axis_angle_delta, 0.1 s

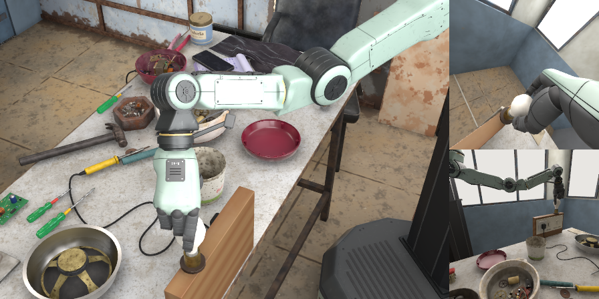R 803 286 303, 0 0 -100, 31 95 0, 33, tips 20 20 148, 19 92 150, 8 54 76, -13 51 68. Camera 922 969 1104, -20 -73 -66, -96 29 -2

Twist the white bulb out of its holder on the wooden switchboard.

position: 0.0 0.0 0.0; rotation: 0.49 -0.20 -0.85 0.1; gripper: 1.8; thumb: 0.0 1.2 -0.1; index: 0.2 -1.2 -0.1; middle: 0.0 0.0 -0.1; ring: 0.0 0.1 0.0
